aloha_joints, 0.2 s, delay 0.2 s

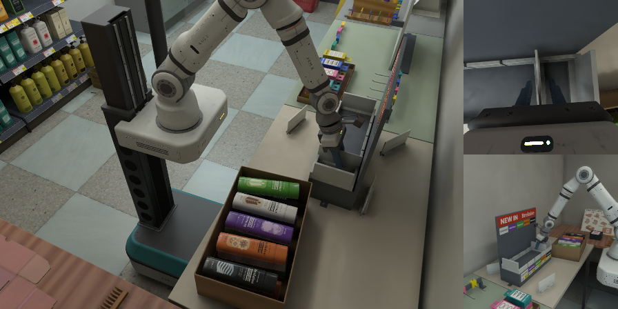R joints -5 34 116 -31 7 38, 619 38 125, 41 -3 -91, -5 -100 1, 35. Torso joints 548. Base. Camera 599 -822 937, -27 65 -71, 93 38 -1
[-0.094, 0.585, 2.032, -0.538, 0.127, 0.662, 0.31, 0.548, 0.000, 0.000, 0.000]

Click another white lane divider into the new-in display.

[-0.090, 0.434, 2.018, -0.213, 0.296, 0.310, 0.31, 0.548, 0.000, 0.000, 0.000]
